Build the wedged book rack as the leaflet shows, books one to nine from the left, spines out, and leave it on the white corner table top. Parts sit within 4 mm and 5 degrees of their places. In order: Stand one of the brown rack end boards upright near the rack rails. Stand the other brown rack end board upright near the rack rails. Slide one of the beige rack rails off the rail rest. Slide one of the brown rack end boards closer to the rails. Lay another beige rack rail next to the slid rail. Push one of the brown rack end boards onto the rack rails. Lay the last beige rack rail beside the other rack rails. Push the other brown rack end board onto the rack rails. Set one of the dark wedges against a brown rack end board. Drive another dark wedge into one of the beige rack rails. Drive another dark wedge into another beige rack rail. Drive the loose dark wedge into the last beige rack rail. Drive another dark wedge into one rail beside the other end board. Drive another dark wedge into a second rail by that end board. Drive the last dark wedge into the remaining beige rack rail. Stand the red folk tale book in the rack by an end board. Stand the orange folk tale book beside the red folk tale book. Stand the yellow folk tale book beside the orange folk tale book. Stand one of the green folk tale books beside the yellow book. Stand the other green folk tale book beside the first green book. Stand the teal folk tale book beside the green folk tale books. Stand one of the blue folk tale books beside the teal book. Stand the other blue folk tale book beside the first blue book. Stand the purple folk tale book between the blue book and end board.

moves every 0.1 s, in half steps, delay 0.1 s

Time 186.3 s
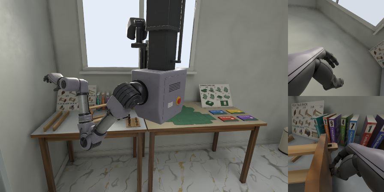C516 R432642617449581471468514594000t515537624i521557625m505545563r488543556l472540550e515613544 L363553478431561540541578453042t515482624i523425626m505425625r487424622l466424610e432616428

R495516505491496494500
R497516503491498494500
R498514501493500494500
R498514501
R498512500499500498500
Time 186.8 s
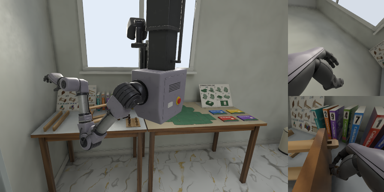C516 R431646618454581464467521592000t515536624i521556625m505545563r488543556l472540550e512609547 L363553478431561540541578453042t515482624i523425626m505425625r487424622l466424610e432616428

R500510498
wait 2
Rt504513496i499488495
Rt501504499i499496499
Rt500499500i500501500
hold
Rt500499500i500501500
Ri500501500
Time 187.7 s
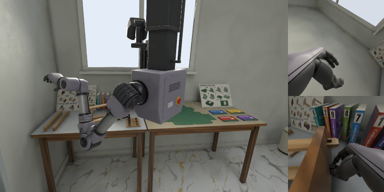C516 R431647617455582464467522592003t514534624i521558625m505545563r488543556l472540550e512608547 L363553477431561540541578453042t515482624i523425626m505425625r487424622l466424610e432616428

Rt500497500i500503500
Rt501493500i501507500m500499503r500499503l500499503
Rm500499507r500499505l500499504
Rt501496500m500498507r500499505l500499504
Rt500499500m500500506r500499506l500499505
Rm500500505r500499505l500499504
